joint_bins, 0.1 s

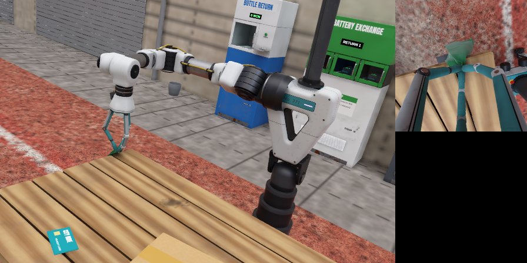R joints 129 90 -121 103 -90 91 59, 428 -484 28, 0 0 -100, -69 72 0, 1, tips 0 -6 200, 6 5 200, -7 5 200. Torso joints 258. Base. Camera 1228 371 589, -78 -52 -36, -60 78 17

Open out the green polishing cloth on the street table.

125 122 128 130 130 124 135 22 128 128 128 128 128 128 128 128 128 128 128 128 128
